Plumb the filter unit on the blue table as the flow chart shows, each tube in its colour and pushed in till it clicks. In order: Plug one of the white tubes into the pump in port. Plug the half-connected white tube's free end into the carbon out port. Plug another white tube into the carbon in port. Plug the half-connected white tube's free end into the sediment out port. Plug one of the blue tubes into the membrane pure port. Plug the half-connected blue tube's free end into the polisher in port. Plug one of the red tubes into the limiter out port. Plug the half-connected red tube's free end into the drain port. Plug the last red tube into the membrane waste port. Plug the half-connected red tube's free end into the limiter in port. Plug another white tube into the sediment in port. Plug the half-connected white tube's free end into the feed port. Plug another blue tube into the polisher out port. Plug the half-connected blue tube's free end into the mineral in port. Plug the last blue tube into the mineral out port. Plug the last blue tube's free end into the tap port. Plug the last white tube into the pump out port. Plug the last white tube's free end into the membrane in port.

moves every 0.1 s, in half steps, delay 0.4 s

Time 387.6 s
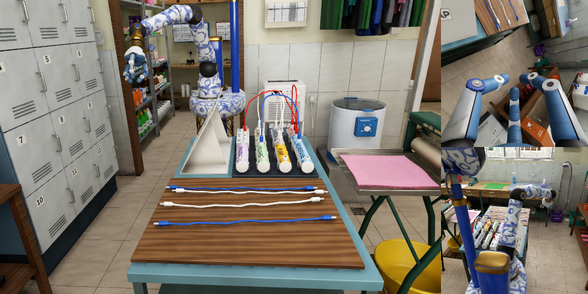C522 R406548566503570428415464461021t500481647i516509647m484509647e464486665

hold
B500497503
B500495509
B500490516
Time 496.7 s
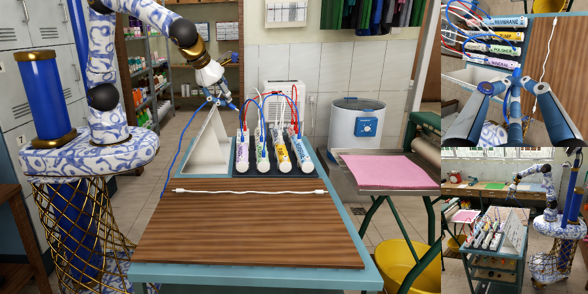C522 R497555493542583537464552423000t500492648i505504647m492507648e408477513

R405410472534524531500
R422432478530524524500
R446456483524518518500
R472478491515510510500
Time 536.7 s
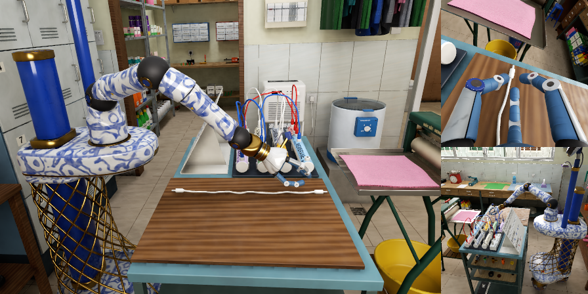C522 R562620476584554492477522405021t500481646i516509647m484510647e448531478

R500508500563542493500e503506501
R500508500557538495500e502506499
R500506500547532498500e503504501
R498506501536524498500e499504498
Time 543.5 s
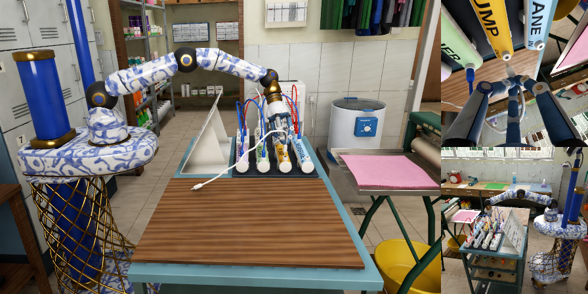C522 R553603518517583447563450441000t500495645i507503649m492501648e465529541

R501512525488500484500t500509495i480490487m519492488
R501510509t500510494i479489486m520492487
R500508493t500511494i478489485m521491486
R500508488i477488484m522491486
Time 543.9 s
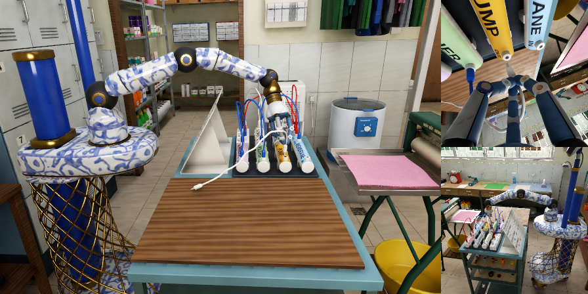C522 R554603518518583447562449441000t500494645i507503649m492501648e465528542

R499508494t500508496i482491489m517493490
R498508497t500506497i484492490m515495491
R500506500t500504498i487494492m512496493
R499506503t500503498i488494493m512497494
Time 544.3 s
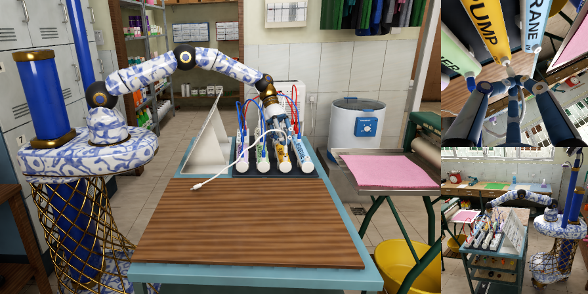C522 R554605520524578442558441444000t500494645i507503649m492501648e464527546

R499506503
hold
Rm512496494
hold
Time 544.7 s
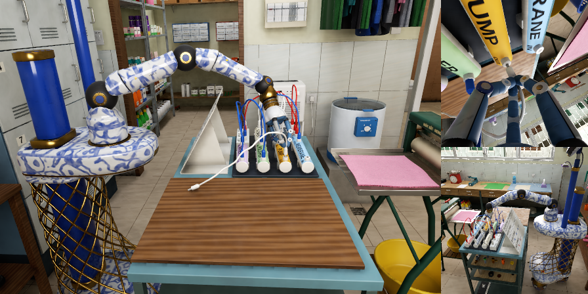C522 R554607519524578442558441444000t500494645i507503649m491502648e464528546

hold
hold
hold
R501508502
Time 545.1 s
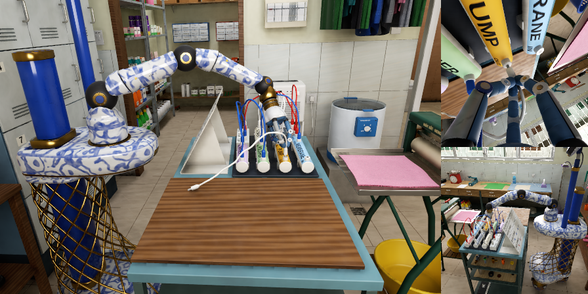C522 R554607520524578442558441444000t500494645i507503649m491502648e464528546

R499512503
R499516503
R499516503
R499516503500500500500
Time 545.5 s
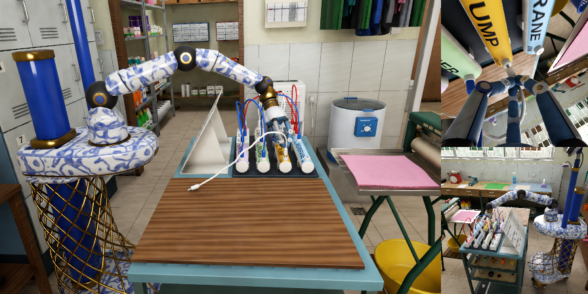C522 R554607520524578442558441444000t500494645i507503649m491502648e464528546

R498518501t500504499
R500522500i488493493
R500524500
R500526500
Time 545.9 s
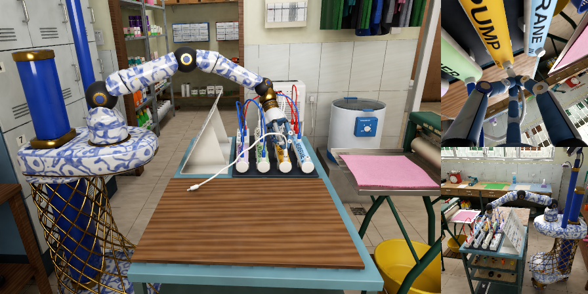C522 R554609520524578442558441444000t500494645i507504649m491502648e464529547

R499522498
R502502499500500500500
R502500499501500502500
hold
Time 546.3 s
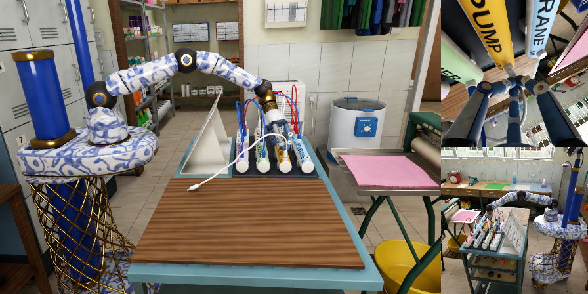C522 R554611520524578442558440444000t500495645i507505649m491504648e465530547

hold
hold
hold
R499504498
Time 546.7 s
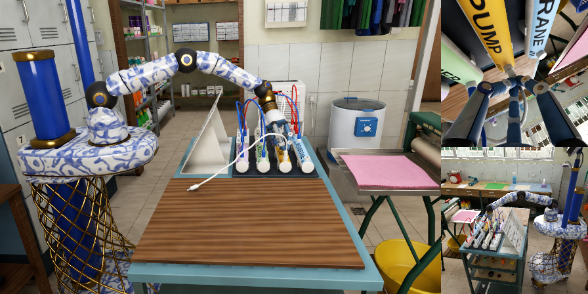C522 R554611521524577442558440445000t500495645i507504649m491504648e464530547

R499506498t500500499i490494494m509496495
Rt500493500i499499496m501500497
R499506498t500486501i508505497m493505498
Rt500486502i510506498m490506499
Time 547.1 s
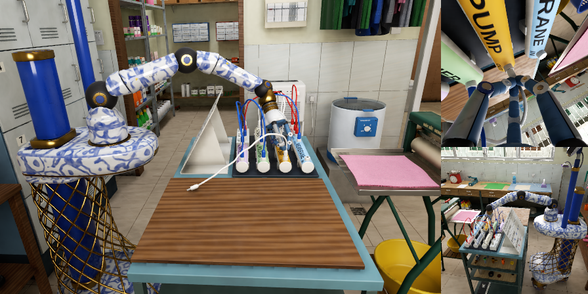C522 R554611521524578442558440444000t500495645i507504649m492504648e464530547

Ri511506499m490507500
R502500499t500496500i506503500
Rm498502501
hold
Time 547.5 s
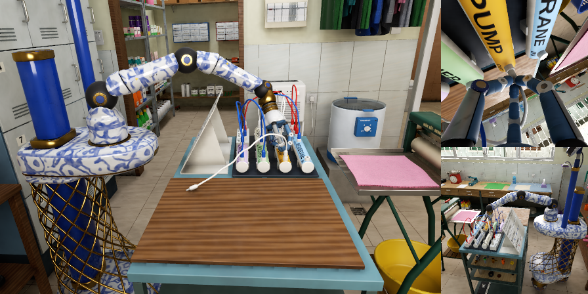C522 R554611520524578442558441444010t500485646i510506646m489506646e464530547

Rm501499500
Ri500500501
hold
R498496501
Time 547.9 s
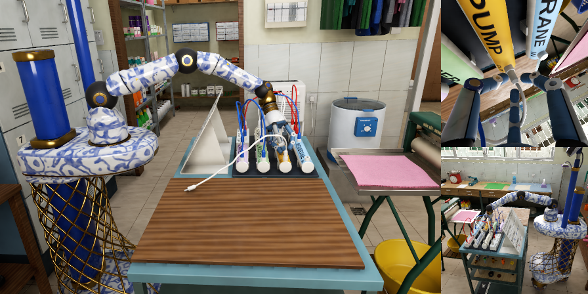C522 R554611520524578442558441444027t500479646i518510646m481511647e465530547

R497490506t500501500i498499500m501499500
R496472514t500502499i497498498m503498499
R498448520t500507497i490494495m510494496
R508418507502498503500t500500501i499500500m501500500
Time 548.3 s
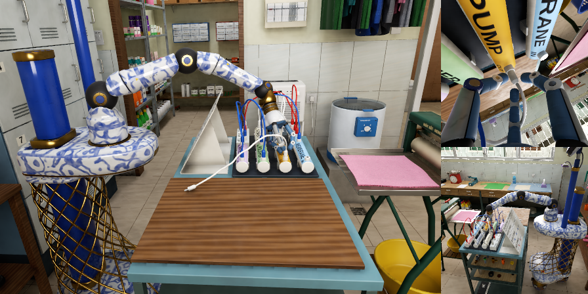C522 R554611520524578442558441444026t500479646i518510647m482511646e465530547

R519394482503496505500t500504498i494497497m506497497
R507390445506490515500t500497501i504502502m496502502
R480394419512482525500t500499501i503502502
R442422409519472537500
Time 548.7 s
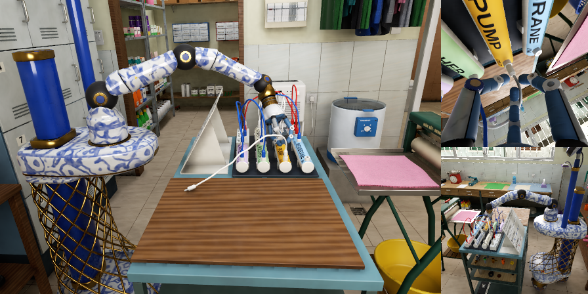C522 R553604523524578442558441445015t500483645i513507644m487507645e463527548

R412448408522466545500
R388478419525462550500
R377502433526462552500
R373518445525462550500
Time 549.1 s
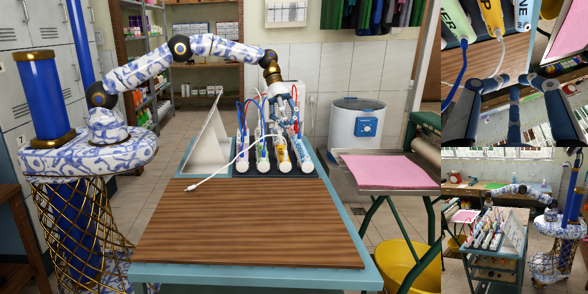C522 R552582512519584450571453447019t500481646i515509646m485509646e461519539

R370526448526462552500
R370536456526462552500
R372548463526464552500e479494448
R374564479525464550500
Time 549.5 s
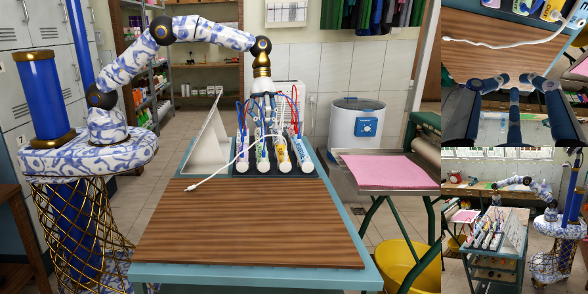C522 R529579497499595468593489465021t500481647i516509647m484509646e451503523

R385576493525466548500
R399592506522470545500
R417600512516476539500
R442600508509484532500
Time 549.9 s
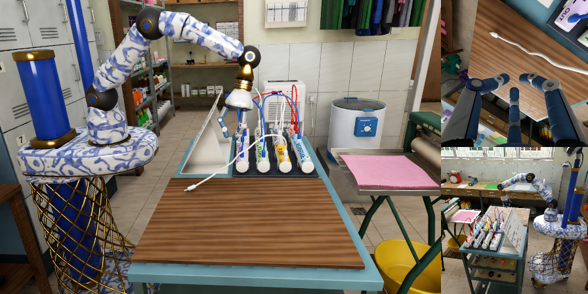C522 R501587489473594481596526494021t500481647i516509647m484509646e444498512

R464596505503492526500
R482578501498496517500
R492556502497498511500
R496530500
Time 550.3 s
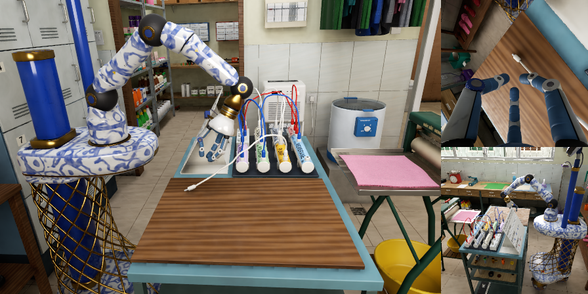C522 R481605490449585486583552518021t500481647i516509647m484509646e446502506

hold
R500500500500500500500
hold
hold
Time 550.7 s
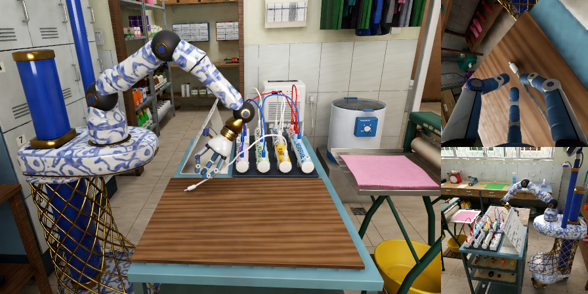C522 R477620490440578485576562520021t500481647i516509647m484509646e455514505

R491512496
R482524492
R477530493
R480530493
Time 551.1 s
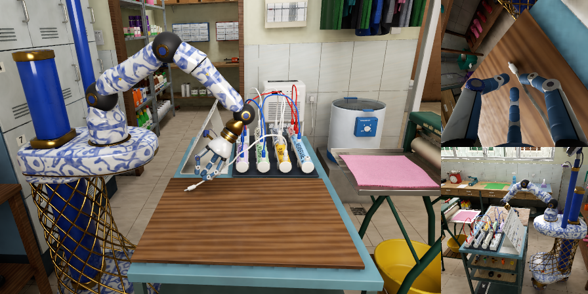C522 R477620490440578485576562520021t500481647i516509647m484509646e456516505

R484526496
R491520496
R495514499
R497512499t500503500i498498500m502499500
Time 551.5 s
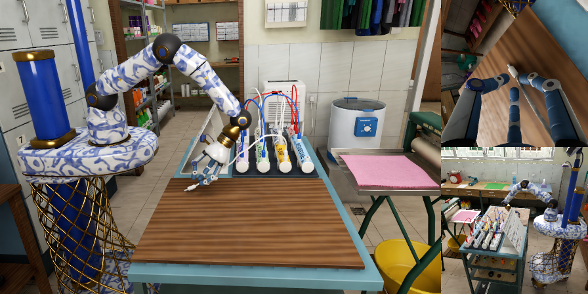C522 R474625489440578484576562519021t500481647i516509647m484509646e456516504

Rt500505500i496497500m504498500
R500502500t500505500i496497500
R501502502t500505500i495497500m504498500
R503502501t500505500i495498500m504498500
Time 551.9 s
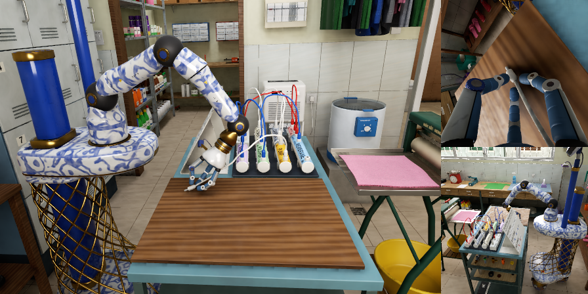C522 R472629489440578485576562520021t500481647i516509647m484509646e457518503

Rt500501500i495497500m504498500
R502500499t500499500i495497500m504498500
Ri498499499m505497500
Rm506497500
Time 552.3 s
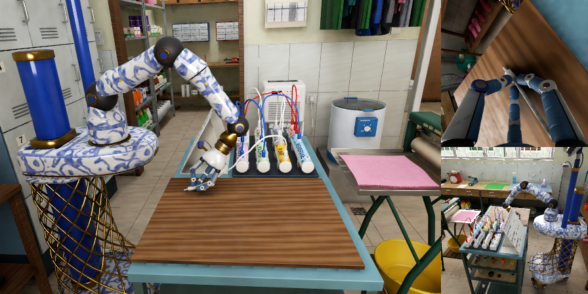C522 R472630489440578485576562520010t500487647i511506647m488507646e457519503

R500500500m507497499
Rm507497499
Rm508496499
Rt500505498i490497496m508495495
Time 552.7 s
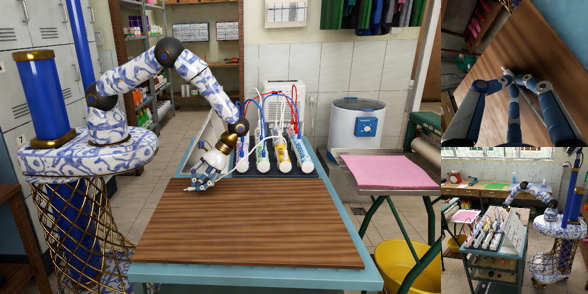C522 R472630489440578485576562520007t500487647i510504648m490505648e457519503

Rt500515493i478491487m519489486
Rt500523487i467485476m528484474
Rt500521487i468486475m530484474
Rt500516491i473489481m525487480
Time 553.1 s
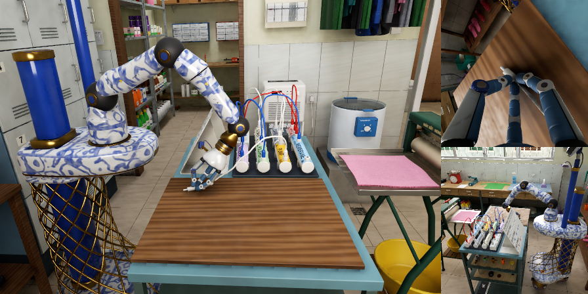C522 R472630489440578485576562520006t500487647i513504648m494504649e457519503

Rt500512493i475490483m524488482
Rt500513492i474490482m525487480
R501494502t500514492i473489481m526487480
R501480502t500514491i472488480m527486478
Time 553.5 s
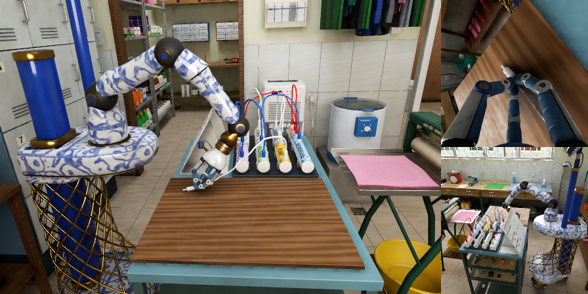C522 R472630489440578484576562519000t500494644i510501647m494501647e457519503

R508458502503500501500t500515491i471488479
R517432502506500499500t500516490i471487478m529485476e480468493
R534412503510498494500t500517489i470487477m530485475e470458492
R553400504514494487500i469486476m531484474
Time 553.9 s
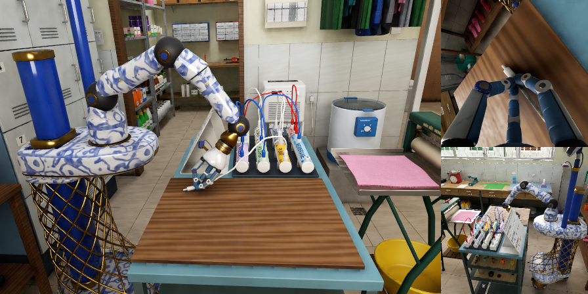C522 R472630489440578484576562520000t500494644i510501647m494502648e457519503

R570398505512488477500t500518488i468486475m531484473
R583400503507482464500i468486474m532483472
R591406500503478454500t500519487i467485472m533483470
R596416497506476450500
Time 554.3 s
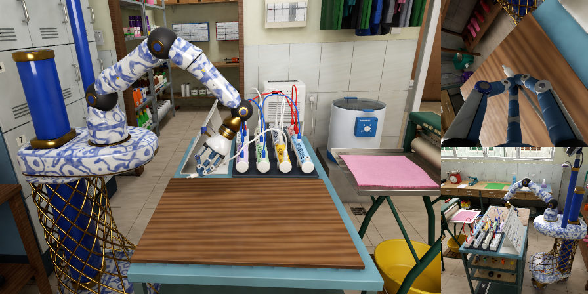C522 R478615489443581488578558524000t500494644i509501647m494501648e453512503

R604428495508472451500
R612438493514470452500
R617452494519470454500
R622464494522470455500
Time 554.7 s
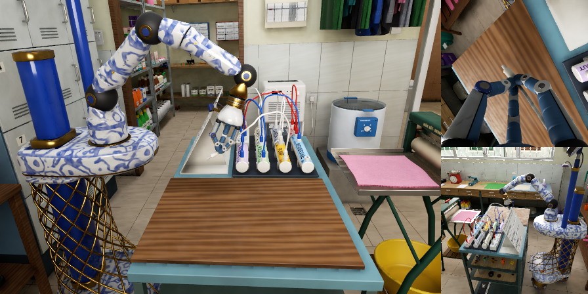C522 R496595490468594486586535537000t500495644i509501647m494501648e445501505

R624474497523474456500
R626484505523480456500
R625496520523490456500
R620510534523502461500
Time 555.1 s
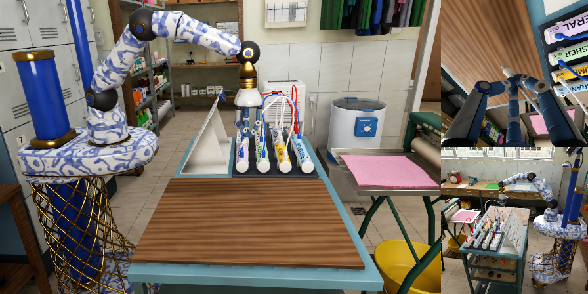C522 R520583489503600494582501557000t500495644i509501647m494501648e441498503

R612524553526514466500
R600542569528522477500
R577560573525524488500
R556580564521522500500
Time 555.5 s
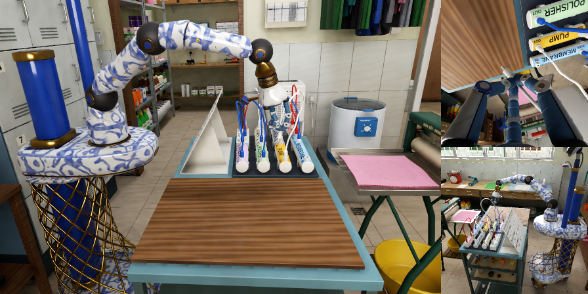C522 R547580491531594511571469563000t500495643i509501647m494501648e447508496

R537578543513516506500
R521562520
R510536508
hold
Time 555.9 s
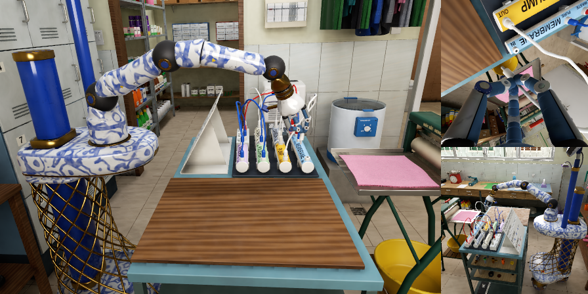C522 R565587503545587521573451548000t500495643i509501647m494501648e457522498

hold
hold
hold
hold
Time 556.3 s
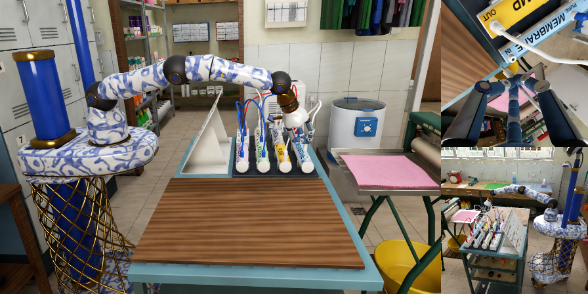C522 R570600509544587523577451540000t500495643i509501647m494501648e463533503

hold
hold
hold
hold
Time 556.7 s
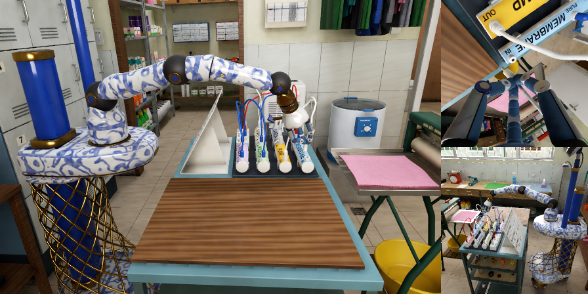C522 R570600509544587523577450540000t500495643i509501647m494501648e463533503

hold
R500500500
hold
hold
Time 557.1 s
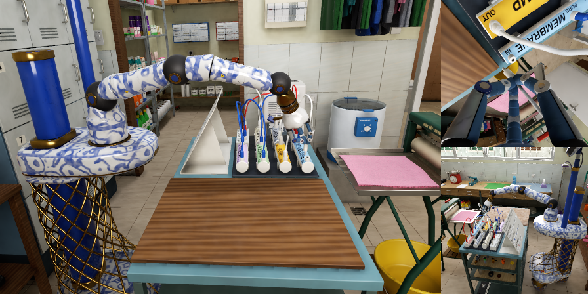C522 R570600509544587523577450540000t500495643i509501647m494501648e463533503

hold
R502510508510500494500
R506518515521500488500
R507522517525500483500
R508520518525500483500t500516490i470487476m531484474
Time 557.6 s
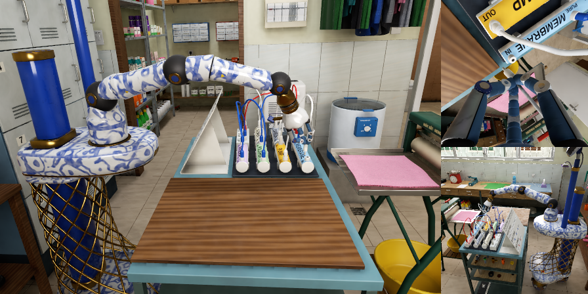C522 R570600509544587523577450540000t500495643i509501647m494501648e463533503

R507516512517500490500t500512492i474490481m526487479
R509512504507500496500t500509495i479492486m522489485
R510508501t500505498i484495491m517492490
R509508499t500501501i489498495m511495494
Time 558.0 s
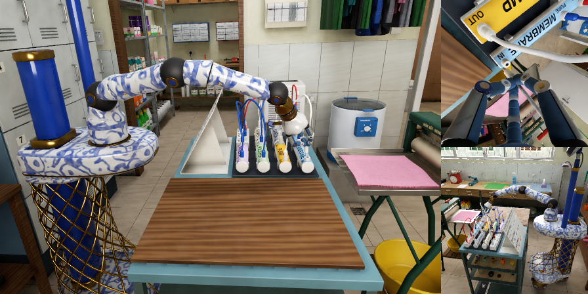C522 R572604513551579534572439533000t500495643i509501647m494502648e461534498

R504508500t500501500i490499495m511496494
R500508500i489498494m511495494
R498510501i488497494
R497510502t500502499
